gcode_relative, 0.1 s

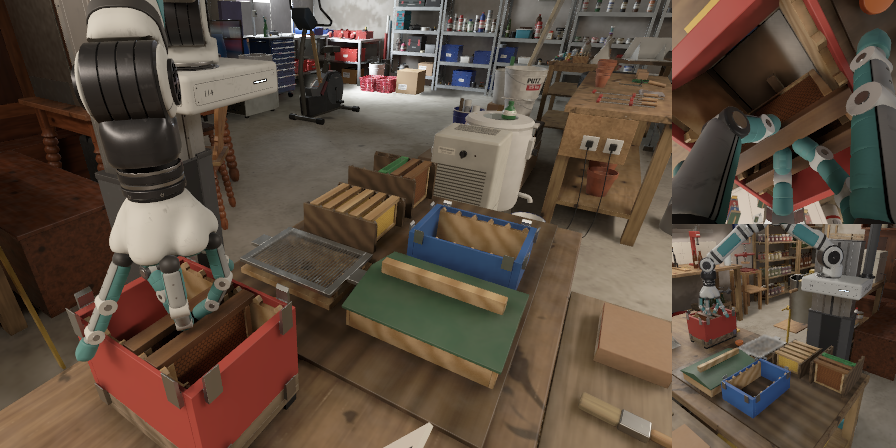R 493 -477 155, 5 0 -100, 99 -10 5, 18, tips 0 -19 147, 95 -31 143, 10 12 144, -10 12 145, -98 -32 141. Base. Camera 814 -729 467, -40 79 -47, 89 45 1

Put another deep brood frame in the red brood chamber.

G91 G1 X-0.6 Y0.2 Z0.0 A0.0 B0.0 C0.0 S3.2
M100 (thumb) 0.0 -2.5 2.1
M100 (index) -0.5 0.4 1.8
M100 (middle) -1.7 3.1 1.4
M100 (ring) 1.2 2.2 0.8
